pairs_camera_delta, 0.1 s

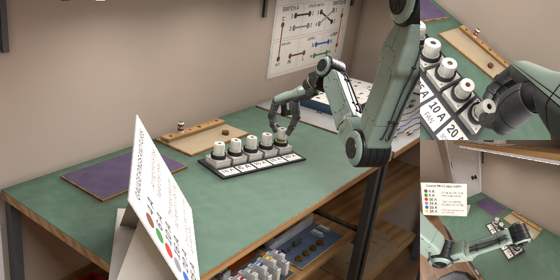R 243 -38 1799, -8 92 38, -79 -29 53, 24, tips 20 34 148, 31 78 150, 8 78 150, -14 52 67. Base. Camera 723, 8 -92 -38

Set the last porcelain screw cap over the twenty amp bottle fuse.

position x=+0 y=+1 z=+0 rotation rx=-1.1 ry=+16.9 rz=+6.8 grip=-15 thumb thumb_x=+1 thumb_y=+19 thumb_z=-5 index index_x=-1 index_y=-8 index_z=-2 middle middle_x=+0 middle_y=-9 middle_z=-3 ring ring_x=+0 ring_y=-1 ring_z=+0 | base forward=+0 left=+0 turn_left=+0.0
